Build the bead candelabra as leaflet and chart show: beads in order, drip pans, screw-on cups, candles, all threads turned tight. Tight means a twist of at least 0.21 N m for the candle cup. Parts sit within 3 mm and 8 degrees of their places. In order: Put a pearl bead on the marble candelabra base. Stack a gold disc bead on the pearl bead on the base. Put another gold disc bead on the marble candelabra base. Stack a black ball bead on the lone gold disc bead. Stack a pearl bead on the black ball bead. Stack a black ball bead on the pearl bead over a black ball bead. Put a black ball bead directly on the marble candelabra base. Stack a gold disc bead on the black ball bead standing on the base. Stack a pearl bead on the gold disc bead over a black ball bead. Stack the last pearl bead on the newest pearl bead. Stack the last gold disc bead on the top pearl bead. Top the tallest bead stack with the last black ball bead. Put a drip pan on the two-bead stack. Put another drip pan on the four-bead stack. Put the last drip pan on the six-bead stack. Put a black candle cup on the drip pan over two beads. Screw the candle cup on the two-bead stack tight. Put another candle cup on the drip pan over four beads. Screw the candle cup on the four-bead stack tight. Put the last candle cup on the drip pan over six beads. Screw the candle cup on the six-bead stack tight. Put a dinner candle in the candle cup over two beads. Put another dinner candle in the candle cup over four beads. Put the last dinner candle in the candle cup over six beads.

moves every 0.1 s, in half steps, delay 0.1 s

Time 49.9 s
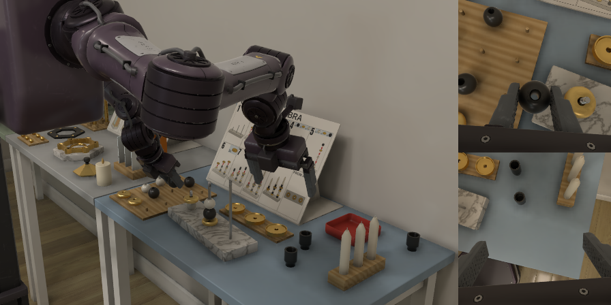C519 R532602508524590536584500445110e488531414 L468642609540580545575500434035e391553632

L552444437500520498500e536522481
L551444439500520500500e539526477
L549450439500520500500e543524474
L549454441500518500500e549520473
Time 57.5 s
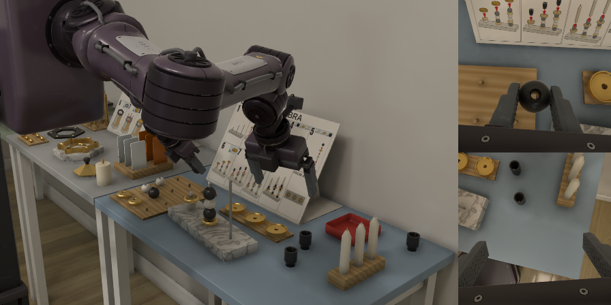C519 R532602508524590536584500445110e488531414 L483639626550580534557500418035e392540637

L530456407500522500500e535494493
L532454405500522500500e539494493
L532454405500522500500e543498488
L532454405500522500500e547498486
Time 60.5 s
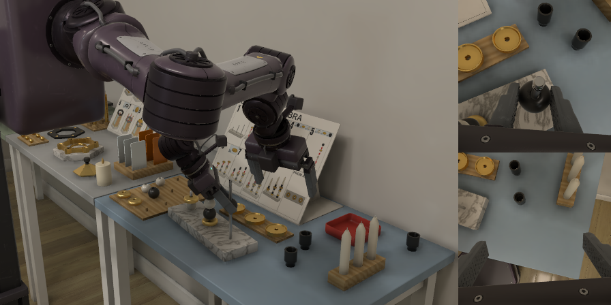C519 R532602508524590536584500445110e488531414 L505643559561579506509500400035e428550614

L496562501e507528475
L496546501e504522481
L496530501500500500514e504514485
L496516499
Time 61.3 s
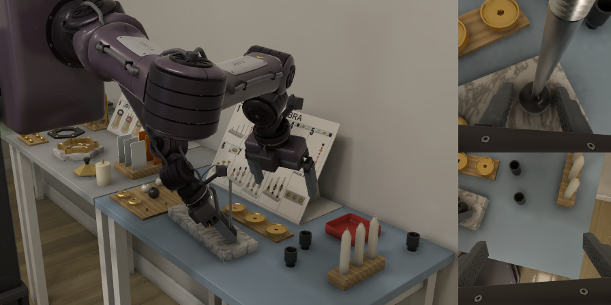C519 R532602508524590536584500445110e488531414 L505658559561579506509500400049e429555609

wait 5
L496498502
hold
hold
hold
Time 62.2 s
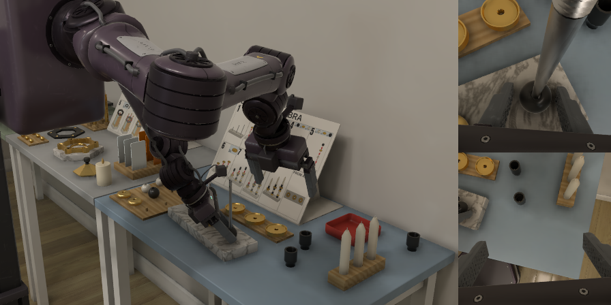C519 R532602508524590536584500445110e488531414 L505658559561579506509500400049e429555609

L473488497
L445478499500498500510
L421476514500490500500e469488538
L409478530500480500500e461490541
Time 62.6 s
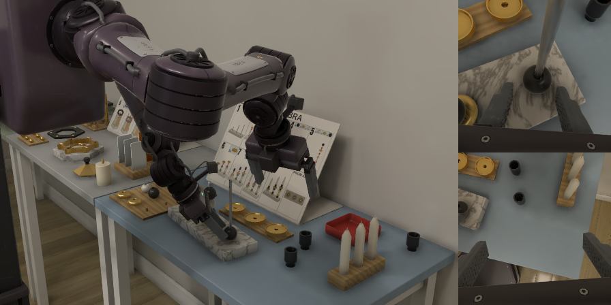C519 R532602508524590536584500445110e488531414 L492653561560579509514500401049e424553615

L415488543500472500500e455498538
L429496556500466500500e452508530
L435500559500464500500e451510527
L437500559500464500500e449510525
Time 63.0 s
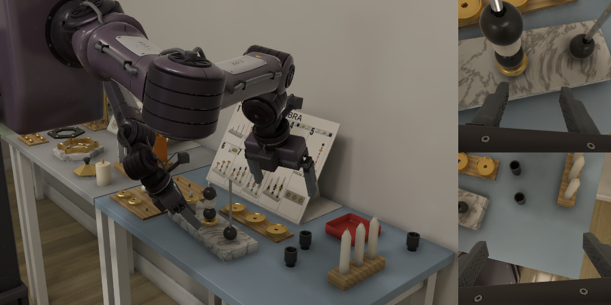C519 R532602508524590536584500445110e488531414 L479652572557579522536500407059e414553623

L435500559500464500500e447510523
L433498559500464500500e444508521
L433498559500464500500
L435500559500464500500
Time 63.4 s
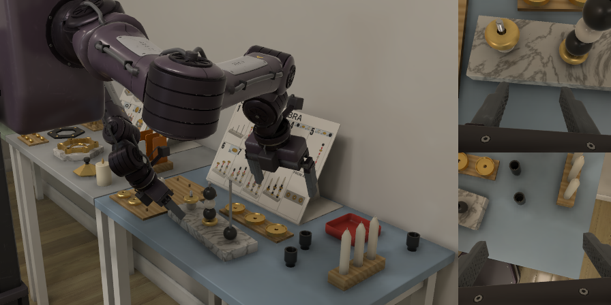C519 R532602508524590536584500445110e488531414 L465652585549580536560499420059e401555628

L433500559500464500500
L433500559500466500500
L435500557500466500500
L433500557502464500500
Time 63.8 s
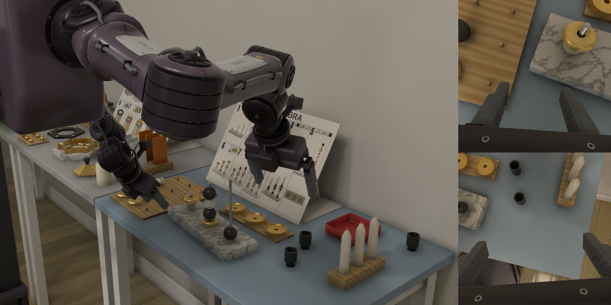C519 R532602508524590536584500445110e488531414 L450652599537580548580499439059e386556631

L433498557502464500500
L434498555500466500500
L442500548500470500500
L451500541500474500500
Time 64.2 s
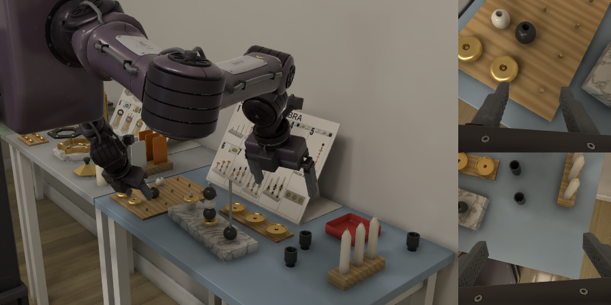C519 R532602508524590536584500445110e488531414 L437652611523580556593500462059e371556632

L463500529500482500500
L476498519500488500500
L489498509
hold
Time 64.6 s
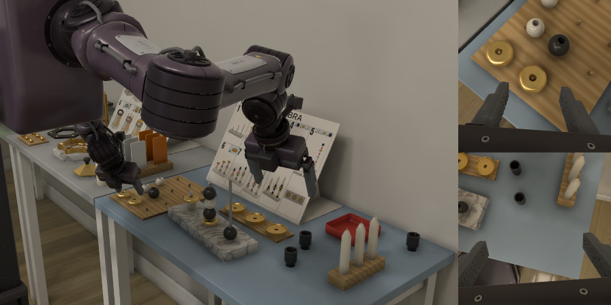C519 R532602508524590536584500445110e488531414 L431652616517580557596500472059e365556630

L498500500
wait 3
L498500498
L498500496
hold
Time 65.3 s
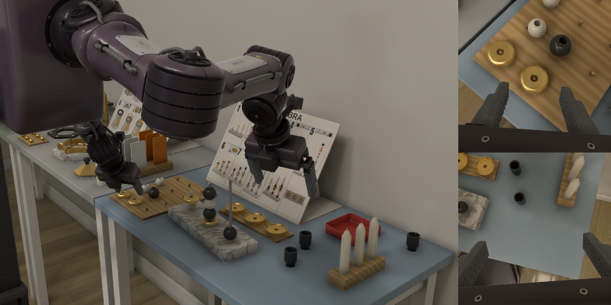C519 R532602508524590536584500445110e488531414 L431652615517580558596500472059e365556631

hold
hold
L502516512e514502502
L503532524
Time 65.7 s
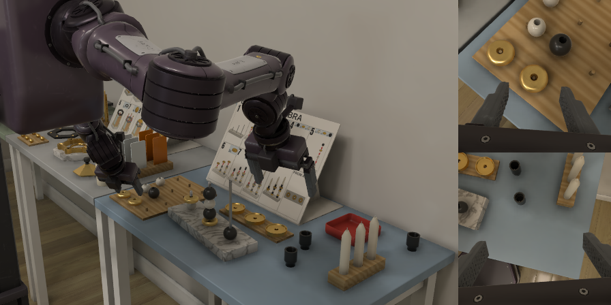C519 R532602508524590536584500445110e488531414 L432654616517580558596500472059e367556631

L506538528
L505536526
L503528520
L500520514500500500479
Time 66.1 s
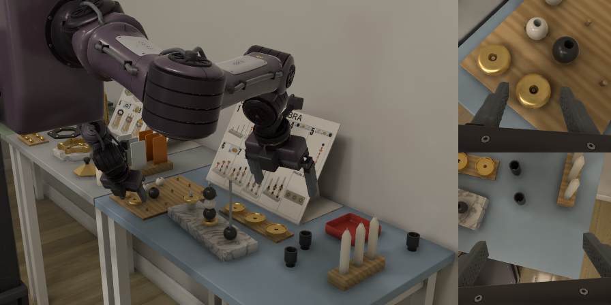C519 R532602508524590536584500445110e488531414 L434662622517580558596500472059e370557631

L499512508
L499506504
hold
hold
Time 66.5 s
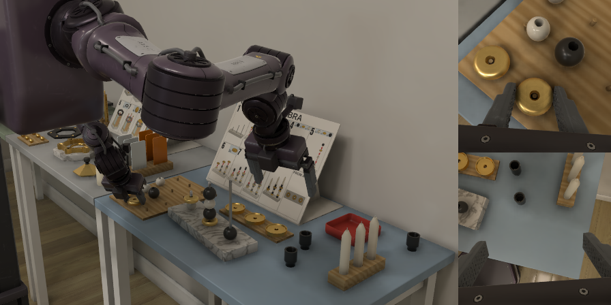C519 R532602508524590536584500445110e488531414 L434663623517580558596500472042e371558630

hold
L498500500500500500493
L498500500500500500504
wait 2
L500474498
L503448496500502500500
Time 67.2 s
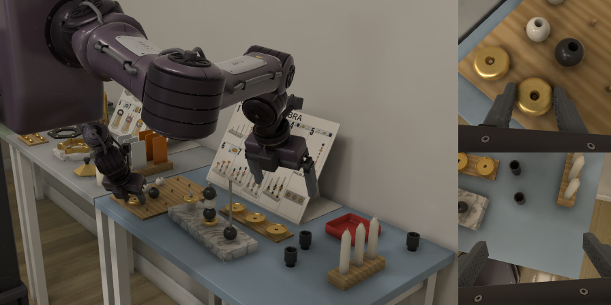C519 R532602508524590536584500445110e488531414 L434661623517580558596500472042e369557631

L523436479500510500500
L547434460500520500500
L564444445502526500500e524508499
L571454438500530500500e538514497
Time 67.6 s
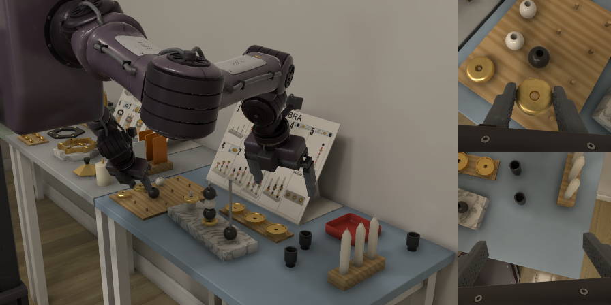C519 R532602508524590536584500445110e488531414 L443648615525580555591500459042e369557631

L574456436500530500500e537524491
L575458438500530498500e532530486
L572458436500530498500e534532483
L570456436500532500500
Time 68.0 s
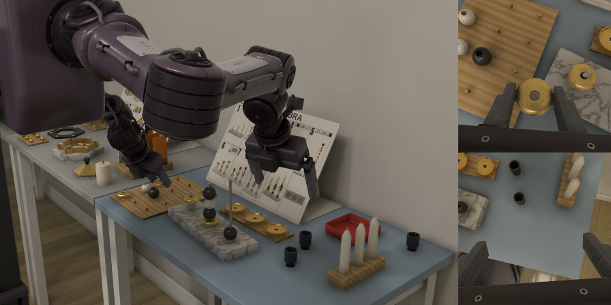C519 R532602508524590536584500445110e488531414 L462637599538580546577500436042e376563628

L570458434500532500500
L572458434500530498500
L572458436500530498500
L570458436500530500500
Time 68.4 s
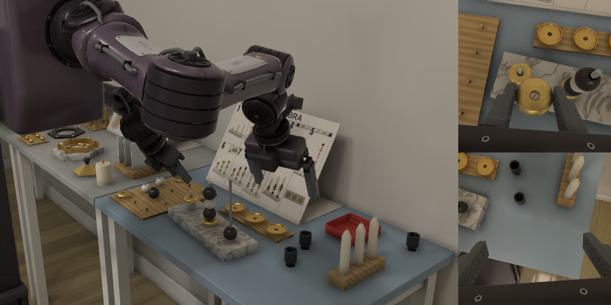C519 R532602508524590536584500445110e488531414 L477629586547580537562500422042e385572621

L570456436500532500500e555534457
L570456434500532500500e561526458
L570456436500530498500e563520456
L565460439500528498500e559512458
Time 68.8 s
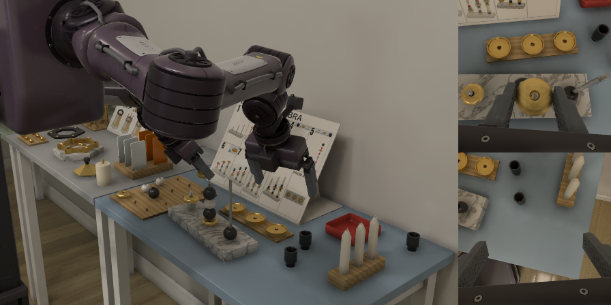C519 R532602508524590536584500445110e488531414 L493619571555580525541500409042e397578611

L556464446500526500500e556506465
L544468454500522500500e550500469
L532476468500514498500e538496481
L521484479498510498500e525494489
